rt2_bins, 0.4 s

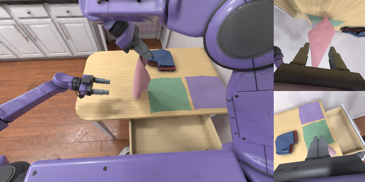R 461 -61 1144, -10 -69 -71, -99 15 0, 5. L 454 133 947, 0 -97 -26, 100 0 0, 55. Base. Head -3 58. Camera 119 -3 1432, 53 -3 -85, -5 -100 0

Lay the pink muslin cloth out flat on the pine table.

0 133 129 128 140 122 117 249 128 130 128 128 128 137 106 128 128 128 128 128
